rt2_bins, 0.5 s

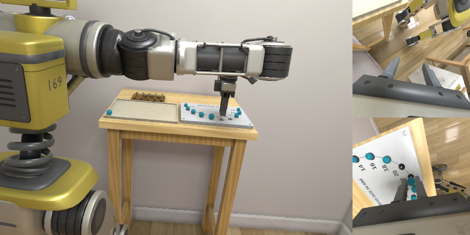R 381 -457 44, 0 0 -100, -100 -4 0, 21. L 386 161 105, -46 -11 -88, -75 58 32, 60. Base. Camera -505 -369 358, 92 9 -38, 13 -99 9

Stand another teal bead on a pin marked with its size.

0 129 128 115 128 128 128 213 128 128 128 128 128 128 115 128 128 128
